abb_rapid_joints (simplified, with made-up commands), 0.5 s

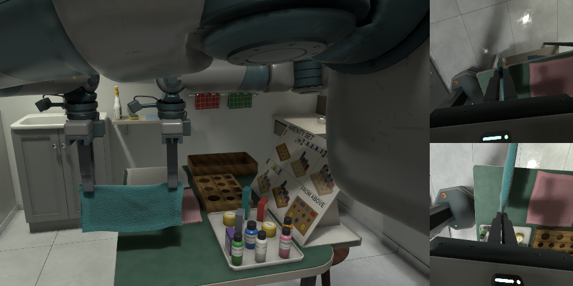R joints 77 -2 -89 76 77 -89 6, 589 135 210, 0 0 -100, 95 -30 0, 4. L joints 75 47 -84 90 -100 85 -64, 650 325 210, 0 0 -100, 95 -30 0, 9. Torso joints 885. Base. Camera -105 365 525, 86 -43 -28, -44 -90 2
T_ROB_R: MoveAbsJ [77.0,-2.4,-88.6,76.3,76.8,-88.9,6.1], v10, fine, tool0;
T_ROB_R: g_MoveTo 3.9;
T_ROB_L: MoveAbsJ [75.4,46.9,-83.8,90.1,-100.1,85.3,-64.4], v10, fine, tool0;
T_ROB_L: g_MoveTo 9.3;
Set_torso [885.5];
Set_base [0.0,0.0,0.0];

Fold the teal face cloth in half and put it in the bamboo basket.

T_ROB_R: MoveAbsJ [77.0,-2.4,-88.6,76.4,76.8,-88.9,6.2], v200, fine, tool0;
T_ROB_R: g_MoveTo 0.0;
T_ROB_L: g_MoveTo 6.3;
Set_base [19.6,134.6,-4.2];
